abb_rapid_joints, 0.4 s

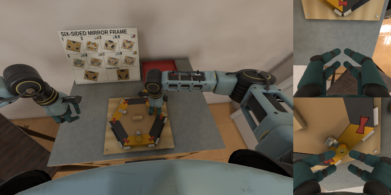R joints 70 30 -92 106 71 -92 98, 387 -89 41, -5 -15 -99, 94 -35 0, 25, tips 18 -21 109, 19 21 109, -19 21 109, -19 -20 108. L joints 117 84 -124 135 -93 83 -128, 341 290 140, 0 0 -100, -100 -1 0, 7, tips 19 12 131, 19 -11 131, -19 -12 131, -19 11 131. Torso joints 752. Base. Head -5 58. Camera 122 -5 587, 53 -5 -85, -9 -100 0
T_ROB_R: MoveAbsJ [70.1,29.6,-92.0,106.0,71.0,-92.4,98.5], vmax, fine, tool0;
T_ROB_R: g_MoveTo 25.4;
T_ROB_R: Set_thumb [18.4,-20.7,109.0];
T_ROB_R: Set_index [18.6,20.9,108.6];
T_ROB_R: Set_middle [-18.6,20.5,108.7];
T_ROB_R: Set_ring [-18.6,-20.5,108.4];
T_ROB_L: MoveAbsJ [117.1,83.6,-124.1,135.2,-93.1,82.7,-128.3], vmax, fine, tool0;
T_ROB_L: g_MoveTo 7.0;
T_ROB_L: Set_thumb [18.6,11.9,131.3];
T_ROB_L: Set_index [18.6,-11.2,130.8];
T_ROB_L: Set_middle [-18.6,-11.6,130.8];
T_ROB_L: Set_ring [-18.6,11.2,130.9];
Set_torso [751.8];
Set_base [0.0,0.0,0.0];
Set_head [-5.1,58.0];

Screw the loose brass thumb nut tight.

T_ROB_R: MoveAbsJ [76.7,30.4,-99.6,109.3,66.7,-84.6,42.5], vmax, fine, tool0;
T_ROB_R: g_MoveTo 25.6;
T_ROB_R: Set_thumb [18.4,-20.6,109.1];
T_ROB_R: Set_index [18.6,21.2,108.8];
T_ROB_R: Set_middle [-18.6,21.0,109.0];
T_ROB_R: Set_ring [-18.6,-20.4,108.3];
T_ROB_L: MoveAbsJ [117.2,83.7,-124.0,135.2,-93.0,82.8,-128.4], vmax, fine, tool0;
T_ROB_L: g_MoveTo 7.3;
T_ROB_L: Set_index [18.6,-11.6,130.9];
T_ROB_L: Set_middle [-18.6,-11.9,131.0];
T_ROB_L: Set_ring [-18.6,11.6,131.1];
Set_base [0.0,0.1,0.0];
